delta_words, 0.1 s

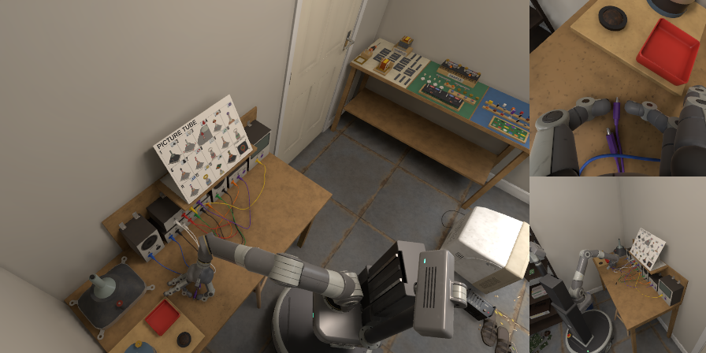R -214 1448 377, -23 79 -57, -97 -14 20, 21, tips 0 -23 158, 30 118 163, 0 21 160, -30 124 157. Camera 1460, 6 81 59, 100 -7 0

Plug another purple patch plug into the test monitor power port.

R right 2 down 3 away 5 tipnear 1 cw 2 tipright 1 open 1t500500500i500507494m500500500r500501500
